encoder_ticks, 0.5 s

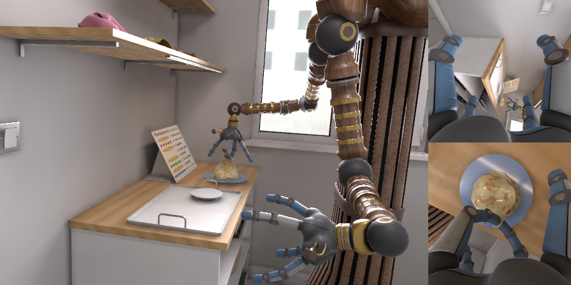R joints 93 59 -103 101 64 -81 119, 517 -527 116, 4 14 -99, -30 -94 -14, 0, tips 0 -11 165, 127 0 172, 0 8 166, -136 0 166. L joints 25 -14 64 96 88 -107 131, 239 560 143, 92 -31 -25, 39 62 68, 195, tips 0 110 179, 110 0 179, 0 -110 179, -110 0 179. Torso joints 518. Base. Camera 213 1417 512, 20 -97 -16, -98 -21 5
3110,2715,879,3196,2775,1123,3403,0,0,-11,165,127,0,172,0,8,166,-136,0,166,2338,1884,2775,3140,3044,836,3536,195,0,110,179,110,0,179,0,-110,179,-110,0,179,518,0,0,2048

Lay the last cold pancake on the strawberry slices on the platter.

3113,2693,857,3139,2755,1164,3363,0,0,-5,161,127,0,171,0,0,160,-135,0,167,2338,1884,2775,3141,3045,836,3537,195,0,110,179,110,0,179,0,-110,179,-110,0,179,518,0,0,2048
